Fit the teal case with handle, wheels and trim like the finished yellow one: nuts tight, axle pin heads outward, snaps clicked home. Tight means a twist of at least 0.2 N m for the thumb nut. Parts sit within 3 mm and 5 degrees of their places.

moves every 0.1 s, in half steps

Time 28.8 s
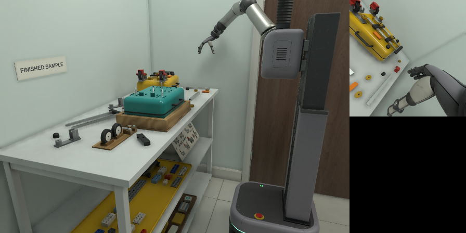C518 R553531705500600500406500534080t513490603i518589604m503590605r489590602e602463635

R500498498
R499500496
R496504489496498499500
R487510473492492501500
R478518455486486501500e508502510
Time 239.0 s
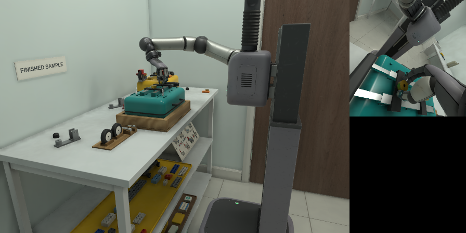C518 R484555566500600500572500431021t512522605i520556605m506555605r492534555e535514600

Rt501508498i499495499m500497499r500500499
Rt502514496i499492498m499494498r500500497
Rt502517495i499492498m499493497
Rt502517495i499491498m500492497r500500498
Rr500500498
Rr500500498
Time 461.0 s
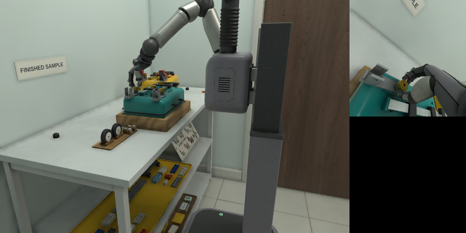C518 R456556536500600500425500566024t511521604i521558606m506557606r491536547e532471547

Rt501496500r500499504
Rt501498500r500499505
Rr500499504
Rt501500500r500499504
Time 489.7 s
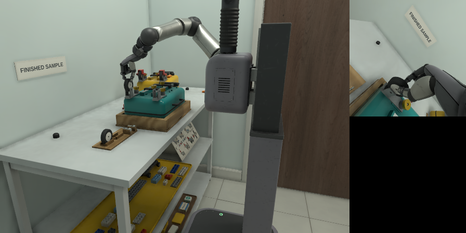C518 R451546522498600501405498531004t514528604i514551605m505538552r491537547e522491573

R500514498
R500514498
R502514498
R502514498
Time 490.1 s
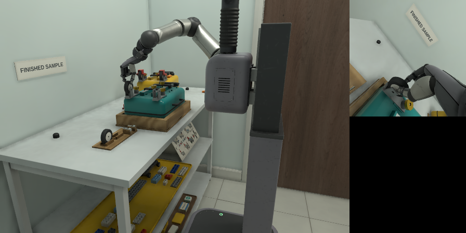C518 R451548522498600501405498531004t514528604i514551605m505538552r491537547e521492573

R500514498
R500510498
R500506498
hold
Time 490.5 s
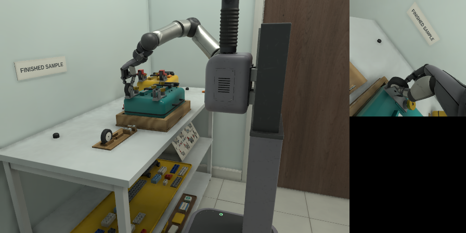C518 R451550522498600501405498531004t514528604i514551605m505538552r491537547e521492573

hold
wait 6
Rt501508498i501492497
Rt499500500i500499500
Rt500499500i500501500
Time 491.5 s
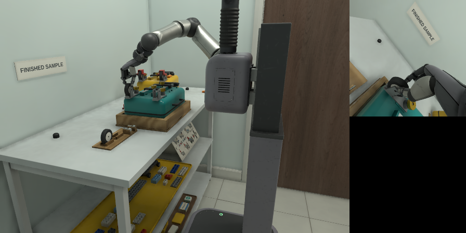C518 R451550522498600501405498531005t514527604i514552605m505538552r491537547e521492573

Rt500498500i500503500
Rt500497500i500504500
Rt500493500i500506500m500499502r500499502
Rt499494500i499505500m500500505r500499504
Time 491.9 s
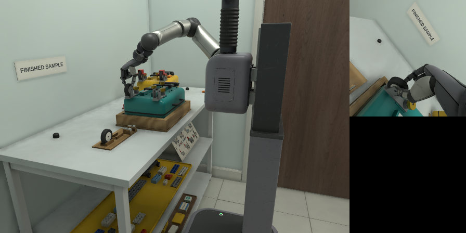C518 R451550522498600501405498531010t514524604i514556605m505538552r491537547e521492573

Rm500500506r500499504
Rt499498500m500500505r500499504
Rm500500504r500499504
R500490498t500496500i500504500m500500502
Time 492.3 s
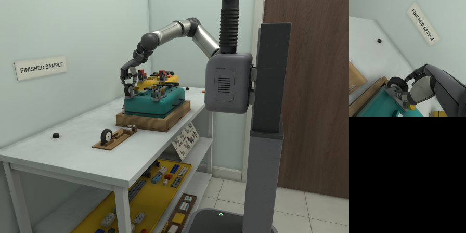C518 R451550522498600501405498531017t513519604i513560605m505537559r492535553e521492573

R500472498t500496500m500500502r500499502
R500456498
R500448498m500499502e510490500
R500456498
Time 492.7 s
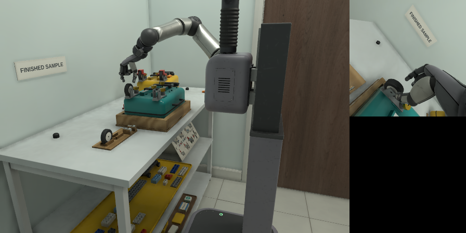C518 R451546522498600501405498531022t513516604i513563605m505537561r492534555e522491572

Rm500500501
hold
hold
R502498498
hold
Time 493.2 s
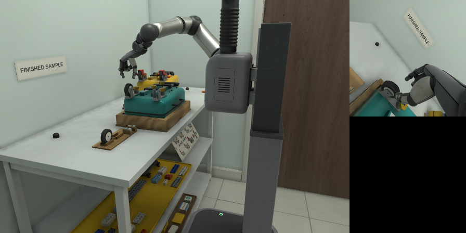C518 R451541522498600501405498531022t513515604i513564605m505537563r492534555e523490572

hold
B498507500
B495518500
B491532500
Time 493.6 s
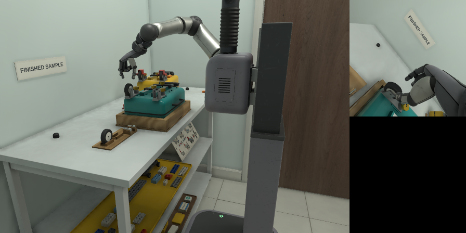C518 R451541517498600501405498531022t513515604i513564605m505537563r492534555e523490569

B488543500
B485551500
B483556499
B483559499
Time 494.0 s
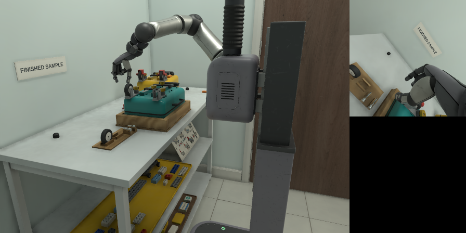C518 R449541493498600501405498531022t513515604i513564605m505537563r492534555e521490547

B483559500
B484555500
B486548500
B489538500
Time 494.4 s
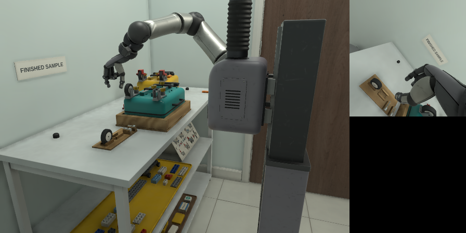C518 R448541468498600501405498531022t513515604i513564605m505537563r492534555e520490522

B492527500
B496514500
hold
hold
